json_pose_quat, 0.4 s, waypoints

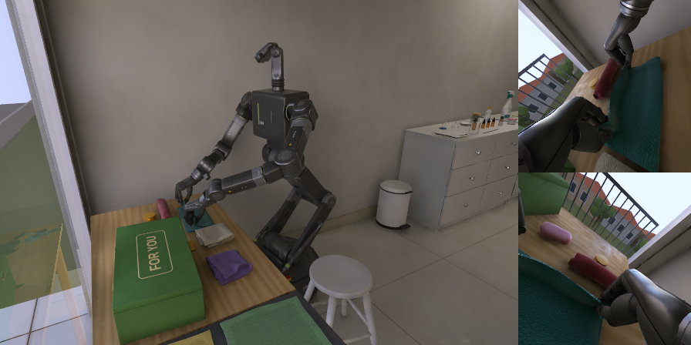R 531 -90 743, 17 -3 -98, 96 -22 18, 0, tips 15 38 125, 21 51 126, 3 49 125, -13 47 122, -27 49 109. L 554 117 742, 7 -12 -99, -53 84 -14, 0, tips 17 -44 123, 22 -58 126, 4 -53 124, -13 -51 122, -27 -53 110. Base. Camera 1001 1274 1419, -53 -77 -35, -82 57 -1
{"right": {"position": [0.531, -0.090, 0.743], "rotation": [0.067, 0.778, 0.622, 0.057], "gripper": 0.000, "thumb": [0.015, 0.038, 0.125], "index": [0.021, 0.051, 0.126], "middle": [0.003, 0.049, 0.125], "ring": [-0.013, 0.047, 0.122], "little": [-0.027, 0.049, 0.109]}, "left": {"position": [0.554, 0.117, 0.742], "rotation": [0.018, -0.278, 0.958, -0.068], "gripper": 0.000, "thumb": [0.017, -0.044, 0.123], "index": [0.022, -0.058, 0.126], "middle": [0.004, -0.053, 0.124], "ring": [-0.013, -0.051, 0.122], "little": [-0.027, -0.053, 0.110]}, "base": [0.000, 0.000, 0.000]}

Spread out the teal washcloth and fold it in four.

{"right": {"position": [0.539, -0.092, 0.736], "rotation": [0.067, 0.778, 0.622, 0.058], "thumb": [0.019, 0.070, 0.108], "index": [0.019, 0.033, 0.117], "middle": [0.005, 0.039, 0.120]}, "left": {"position": [0.562, 0.115, 0.735], "rotation": [0.020, -0.274, 0.959, -0.068], "thumb": [0.019, -0.069, 0.110], "index": [0.020, -0.041, 0.118], "middle": [0.005, -0.048, 0.121], "ring": [-0.013, -0.052, 0.122], "little": [-0.028, -0.054, 0.110]}, "base": [0.000, 0.000, 0.001]}
